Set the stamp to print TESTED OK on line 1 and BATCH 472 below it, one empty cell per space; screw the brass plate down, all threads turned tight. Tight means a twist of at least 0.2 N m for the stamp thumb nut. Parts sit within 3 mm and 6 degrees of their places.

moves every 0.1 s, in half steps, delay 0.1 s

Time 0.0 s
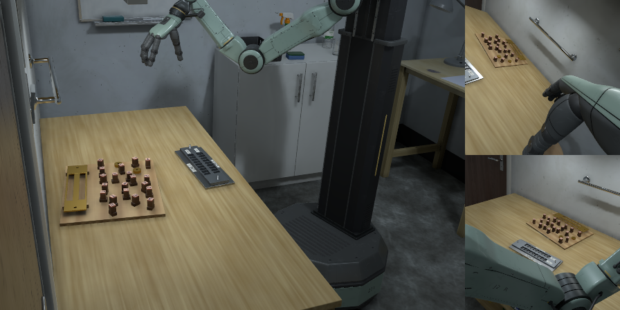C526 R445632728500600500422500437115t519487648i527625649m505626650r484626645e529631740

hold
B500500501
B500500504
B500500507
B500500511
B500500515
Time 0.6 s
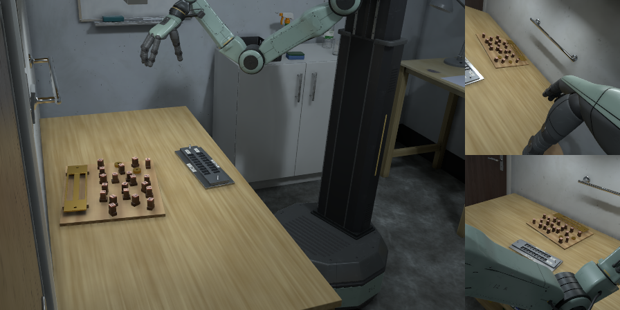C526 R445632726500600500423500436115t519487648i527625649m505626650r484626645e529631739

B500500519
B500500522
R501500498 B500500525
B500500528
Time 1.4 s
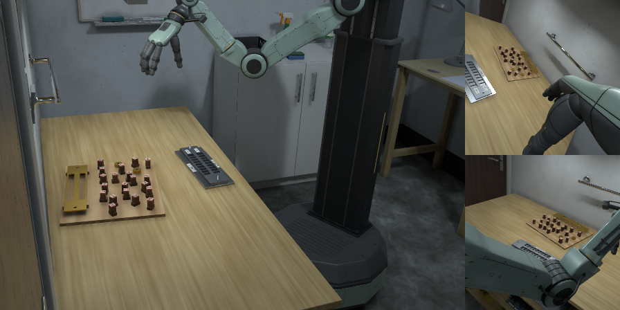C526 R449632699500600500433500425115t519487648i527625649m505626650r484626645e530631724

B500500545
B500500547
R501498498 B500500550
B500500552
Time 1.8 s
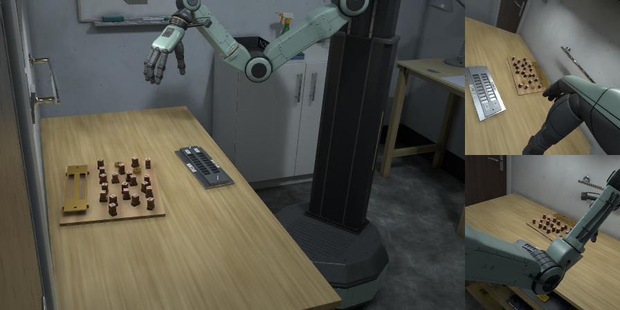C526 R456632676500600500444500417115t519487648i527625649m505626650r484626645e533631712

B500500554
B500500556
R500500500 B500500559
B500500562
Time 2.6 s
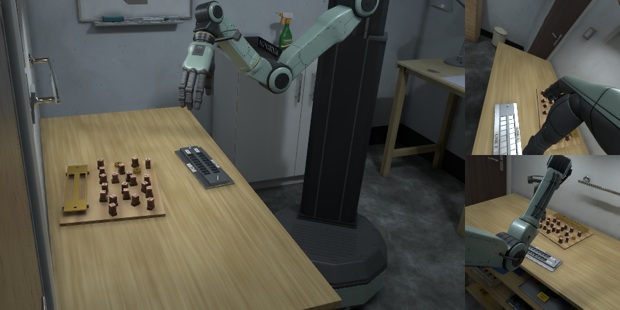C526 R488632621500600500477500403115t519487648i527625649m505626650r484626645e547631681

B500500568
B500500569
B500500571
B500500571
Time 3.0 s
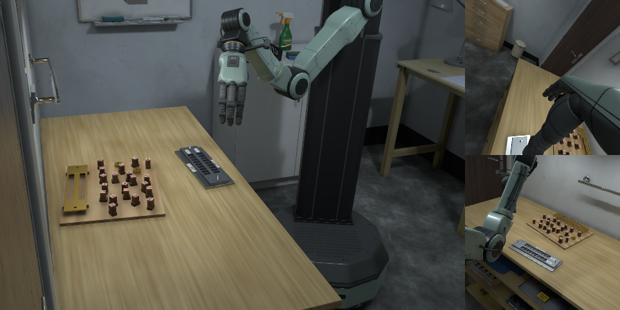C526 R516632595500600500498500400115t519487648i527625649m505626650r484626645e561631667

B500500571
B500500571
B500500572
B500500572
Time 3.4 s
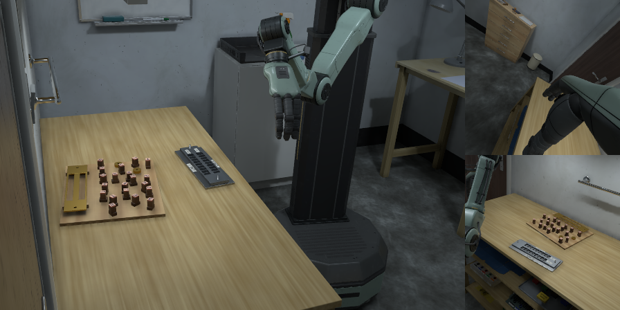C526 R550632575500600500520500402115t519487648i527625649m505626650r484626645e578631655

B500500571
B500500571
B500500570
B500500569
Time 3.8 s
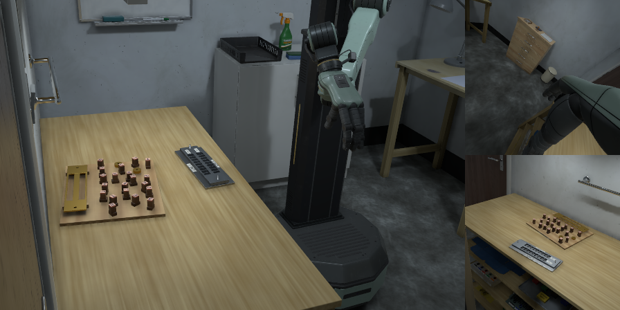C526 R587632563500600500541500409115t519487648i527625649m505626650r484626645e597631647

B500500568
B500500567
B500500566
B500500564
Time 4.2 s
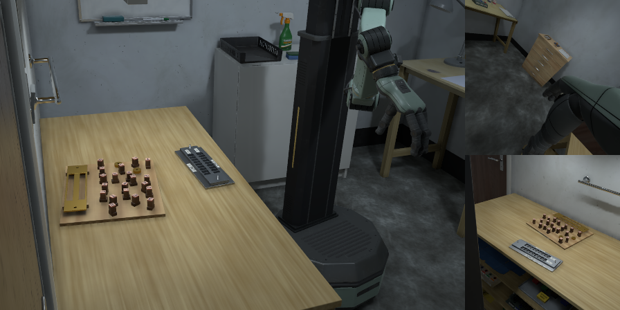C526 R625632559500600500559500419115t519487648i527625649m505626650r484626645e617631644

B500500562
B500500560
B500500559
B500500556
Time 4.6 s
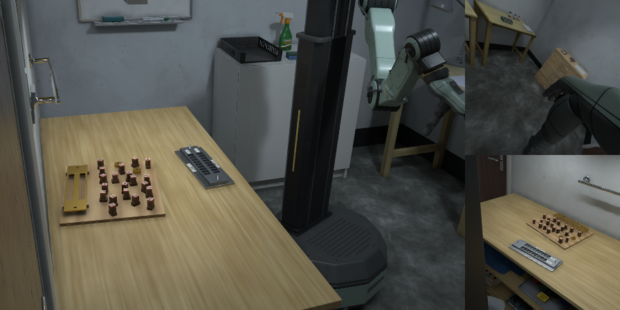C526 R659632563500600500573500432115t519487648i527625649m505626650r484626645e635631644

B500500554
B500500551
B500500549
B500500546
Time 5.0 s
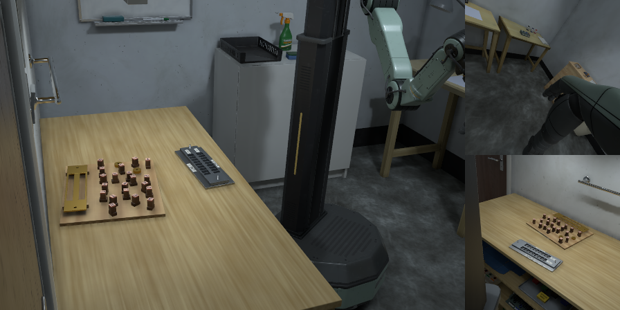C526 R688632571500600500584500445115t519487648i527625649m505626650r484626645e651631648

B500500543
R498498499 B500500540
B500500538
B500500535
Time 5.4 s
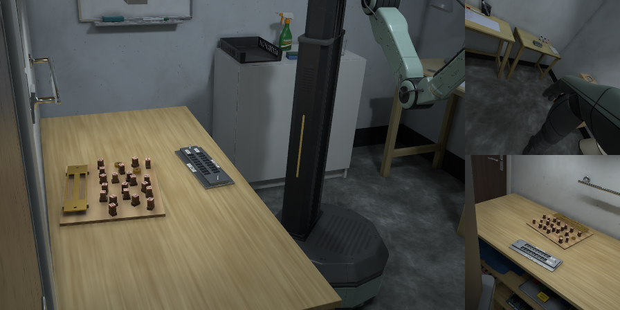C526 R710632582500600500590500457115t519487648i527625649m505626650r484626645e663631652

B500500531
B500500527
R497500501 B500500524
B500500521
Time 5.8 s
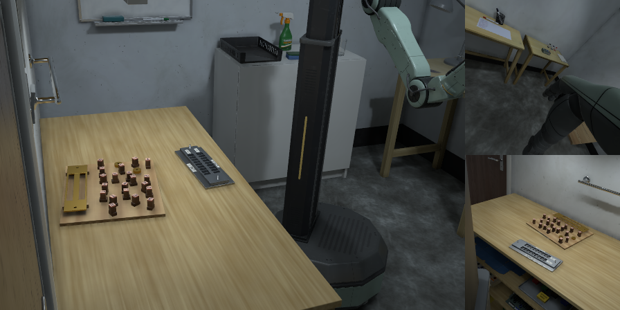C526 R724632591500600500594500466115t519487648i527625649m505626650r484626645e671631656

B500500517
R498500499 B500500514
B500500510
B500500506
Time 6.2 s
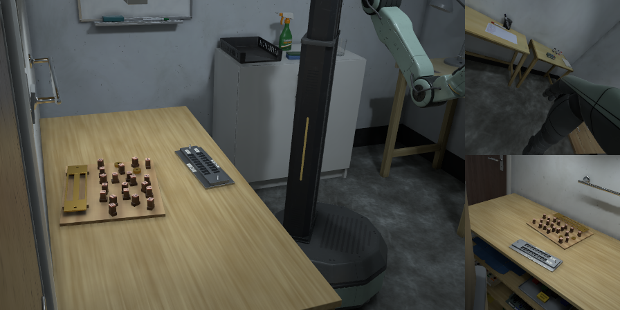C526 R732632596500600500596500471115t519487648i527625649m505626650r484626645e675631659

B500500503
hold
hold
hold
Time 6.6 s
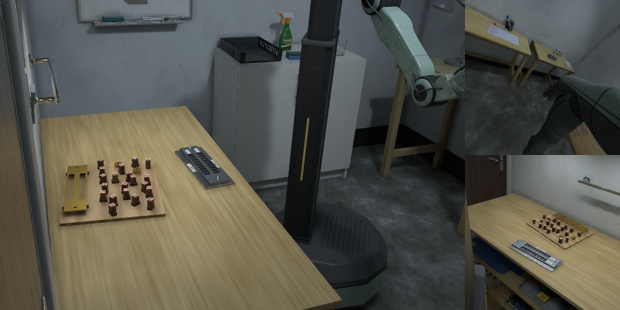C526 R734632598500600500596500472115t519487648i527625649m505626650r484626645e676631660

hold
B501500498
B503500495
B505500491
B507500488
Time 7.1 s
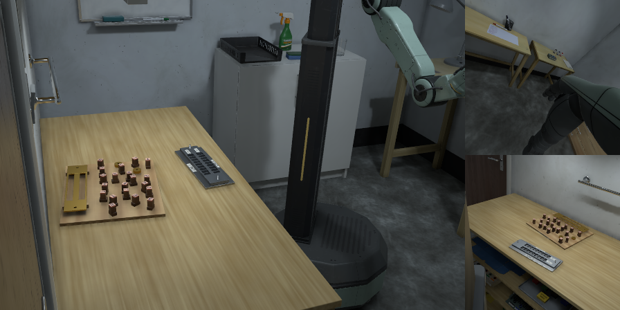C526 R733632597500600500596500472115t519487648i527625649m505626650r484626645e676631659

B509500485
B511500482
B513500479
R498500499 B514500476
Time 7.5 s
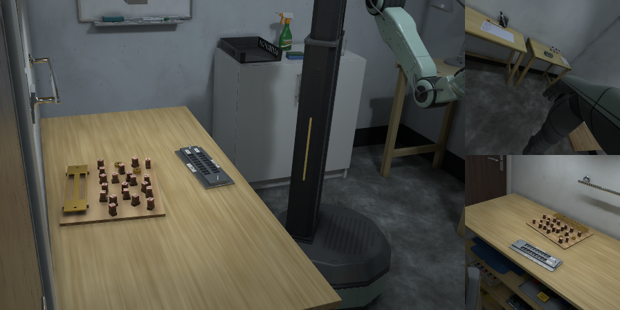C526 R731632591500600500595500468115t519487648i527625649m505626650r484626645e676631656

B516500473
B517499470
B519499467
B521499466
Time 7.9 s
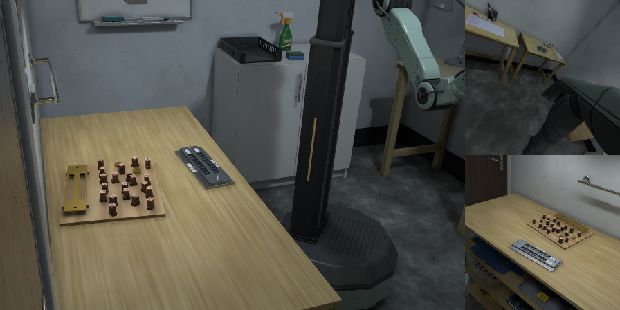C526 R725632581500600500592500460115t519487648i527625649m505626650r484626645e676631650

B523499464
B524499460
B525499458
B527499455
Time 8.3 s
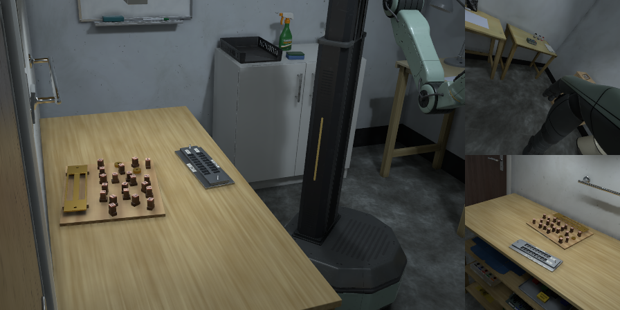C526 R715632567500600500587500450115t519487648i527625649m505626650r484626645e675631641

B529499453
B530499450
B531498448
R498500499 B532498446
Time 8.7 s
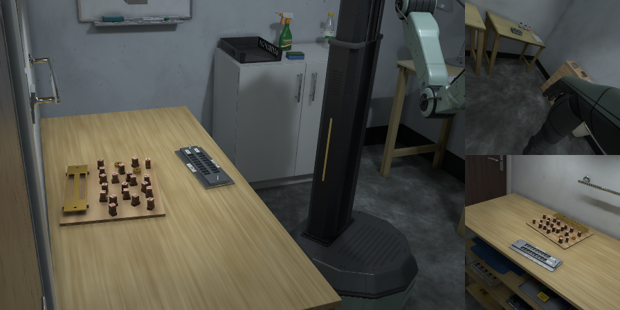C526 R702632551500600500578500438115t519487648i527625649m505626650r484626645e672631630

B534498445
B535498444
B536498441
B536498439
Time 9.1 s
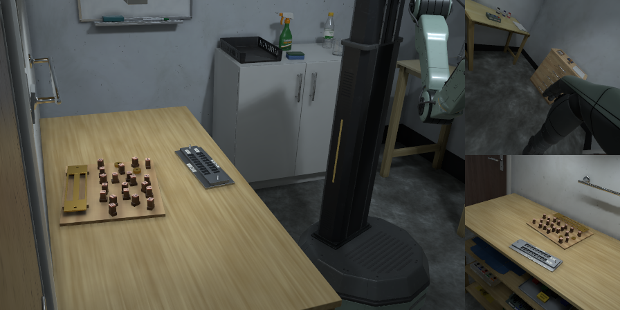C526 R682632535500600500567500425115t519487648i527625649m505626650r484626645e666631618

B537497437
B539497436
B540497436
B540497435
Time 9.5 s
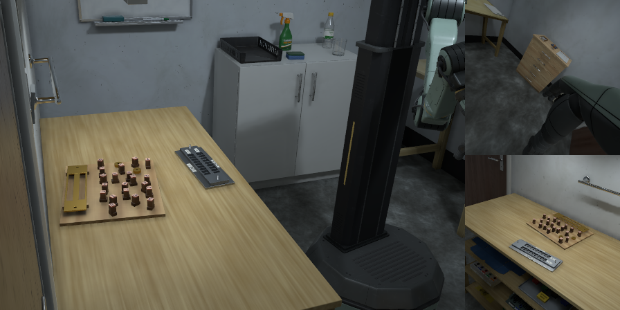C526 R656632522500600500551500414115t519487648i527625649m505626650r484626645e658631606

B540497434
B541497433
B542497431
B542497431
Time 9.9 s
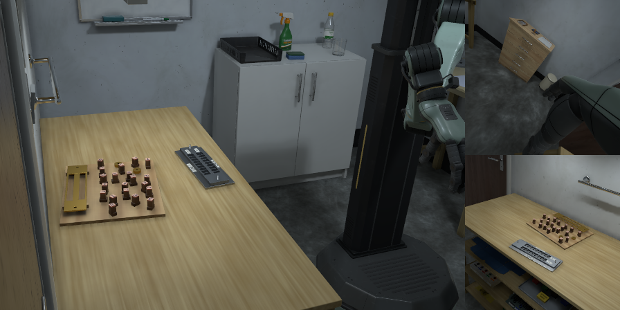C526 R628632513500600500532500405115t519487648i527625649m505626650r484626645e646631595

R500500500 B542497430
R499500502 B543497429
B543497429
B543496429
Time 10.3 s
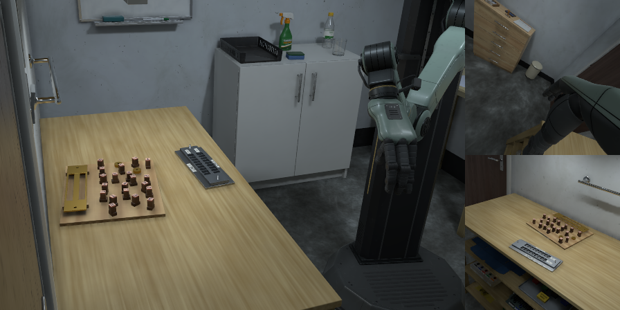C526 R596632510500600500510500401115t519487648i527625649m505626650r484626645e632631586

B543496429
B543496431
B542497432
B542496431
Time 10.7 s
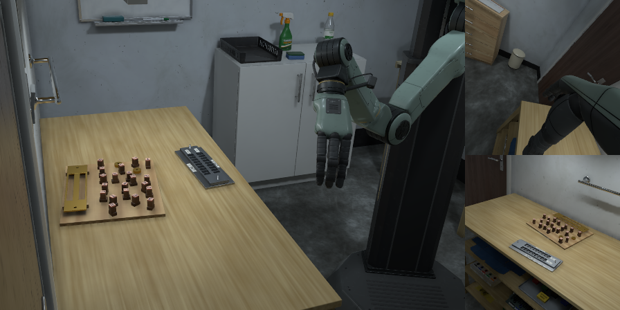C526 R563632515500600500488500401115t519487648i527625649m505626650r484626645e616631581

B542496431
B542497433
B541497435
B541497434
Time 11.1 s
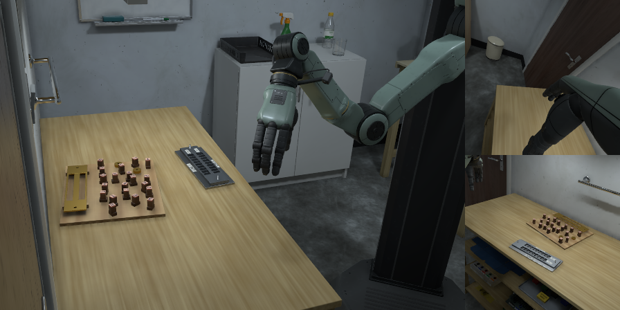C526 R533632526500600500466500406115t519487648i527625649m505626650r484626645e599631579

B540497436
B539497438
B538497438
B538497441
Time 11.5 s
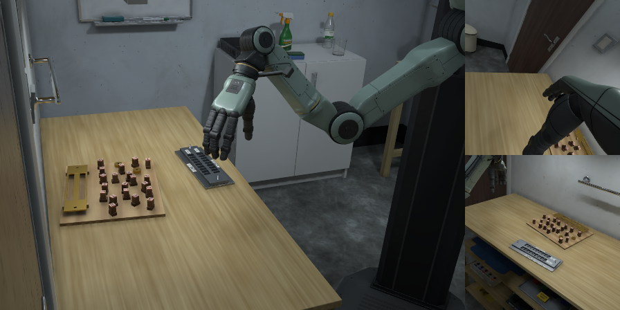C526 R508632543500600500447500415115t519487648i527625649m505626650r484626645e583631581

B537497443
B536498444
B535498447
B534498448
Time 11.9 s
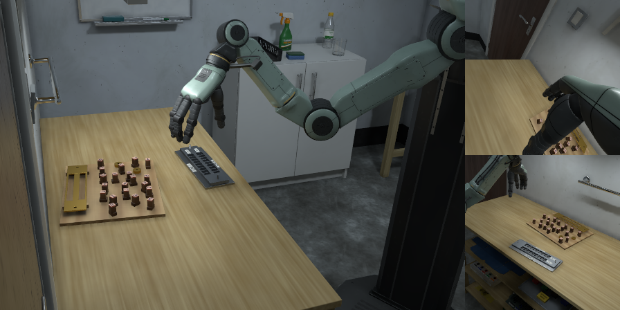C526 R488632563500600500432500427115t519487648i527625649m505626650r484626645e569631586

R500500500 B532498449
B531498451
B530498454
B529498457
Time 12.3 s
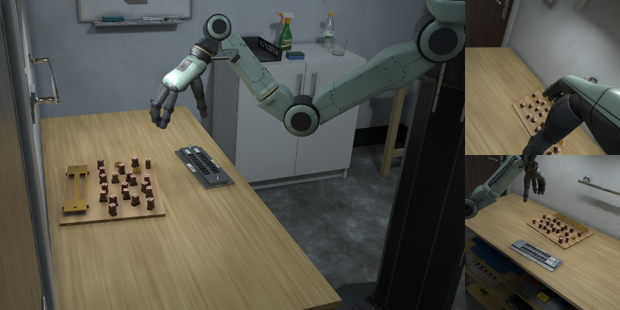C526 R473632584500600500420500440115t519487648i527625649m505626650r484626645e558631593

B528499460
R501500498 B526499463
B524499463
B523499465
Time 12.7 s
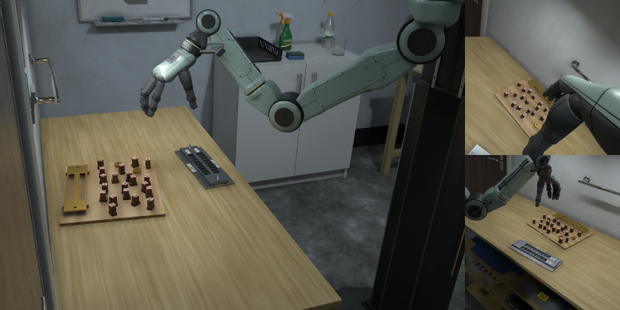C526 R464632602500600500412500452115t519487648i527625649m505626650r484626645e549631599

R500498500 B521499468
B520499470
B518499472
B517500475
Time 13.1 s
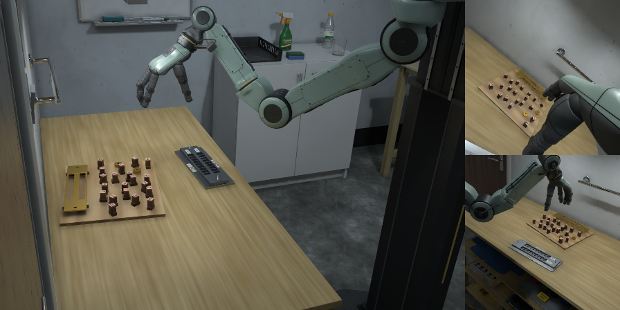C526 R459632618500600500408500462115t519487648i527625649m505626650r484626645e543631605

B515500478
B513500479
B511500480
B510500483
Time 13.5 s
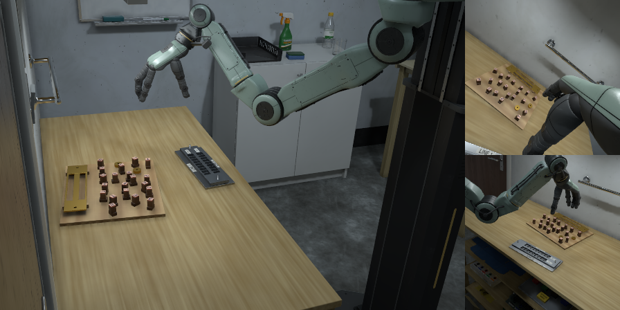C526 R456632628500600500405500469115t519487648i527625649m505626650r484626645e538631609

R501500498 B508500485
R499500497 B506500489
B504500491
hold
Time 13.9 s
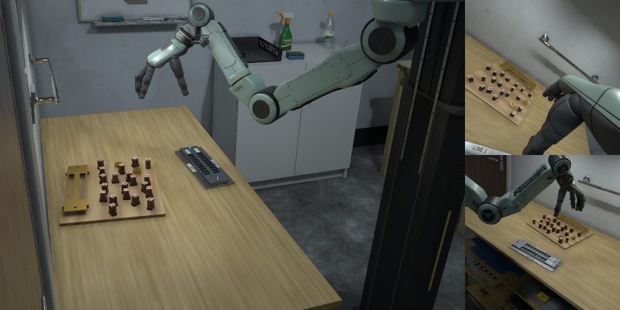C526 R455632634500600500404500473115t519487648i527625649m505626650r484626645e536631611

B501500497
hold
hold
hold
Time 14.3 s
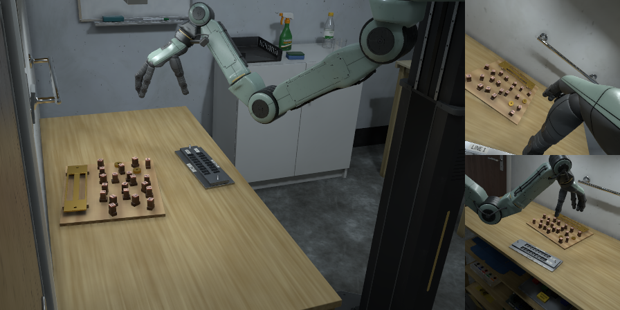C526 R455632635500600500404500474115t519487648i527625649m505626650r484626645e536631612

hold
hold
Ri498500500m500489500r500496501
Ri496500500m500459491r499473499
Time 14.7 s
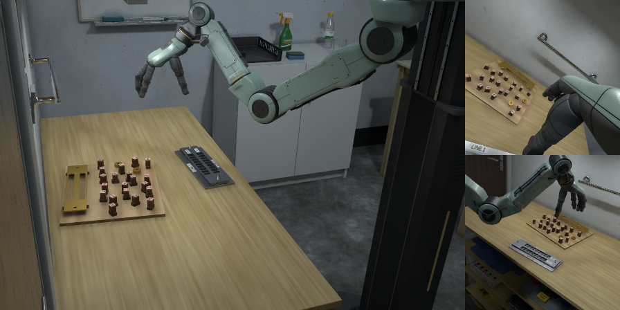C526 R455632635500600500404500474115t519487648i527625649m505626650r484626645e536631612

Ri494500499m501435465r501432476
Ri494500499m503442447r503430446
Rm501469455r504455439
Rm500493476r502488458
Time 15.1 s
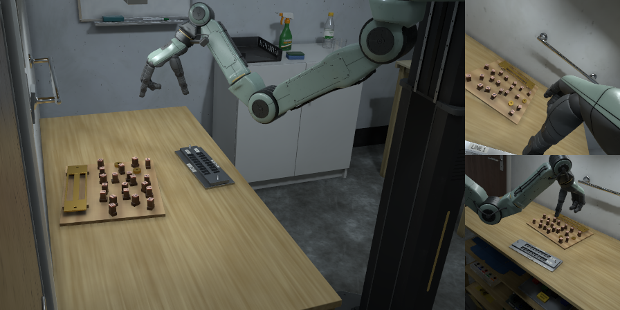C526 R455632635500600500403500474087t519487648i522624649m507561618r484561622e536631612

R499500497m501499490
Rm501499494r500500495
hold
R500490500e500490500
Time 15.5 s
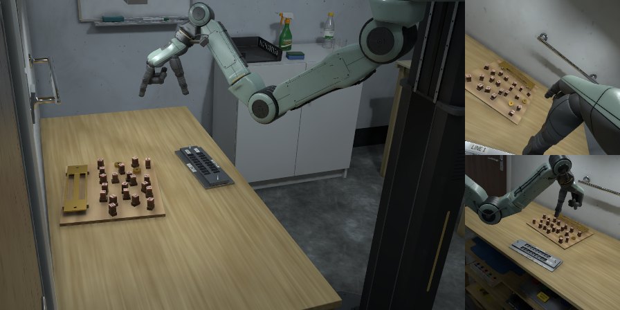C526 R455632635500600500403500474083t520487647i519625648m508553591r487549581e536631612

R500474500e500474500
R500460500e499460502
R500454500e499456502
R500454500e499456502
